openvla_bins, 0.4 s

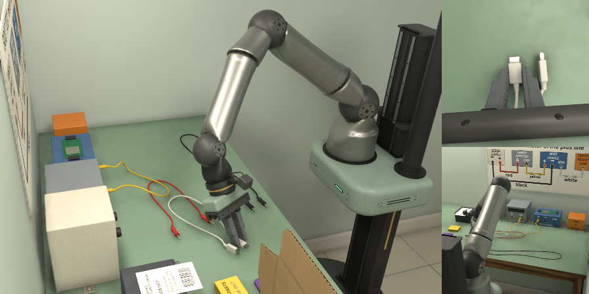R 42 216 1132, 30 94 18, -64 34 -69, 16. Base. Camera 743, 4 -88 -48

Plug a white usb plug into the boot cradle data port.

128 125 126 127 131 130 17 128 128 128
